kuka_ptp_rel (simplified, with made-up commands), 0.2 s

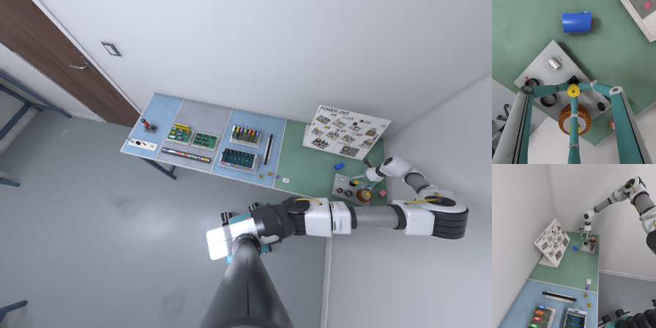R joints 42 120 -98 81 -50 48 -127, 101 -765 916, 0 0 -100, -33 -94 0, 20, tips 0 -18 199, 14 7 200, -14 9 199. Torso joints 428. Base. Camera 32 -29 1927, 35 -9 -93, -27 -96 -1

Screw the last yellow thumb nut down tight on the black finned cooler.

PTP_REL {A1 -5.14, A2 0.19, A3 1.31, A4 1.05, A5 3.84, A6 -2.62, A7 20.66}
GRIP(5.9)
SET_index({index_x -1.9, index_y 0.7, index_z -0.9})
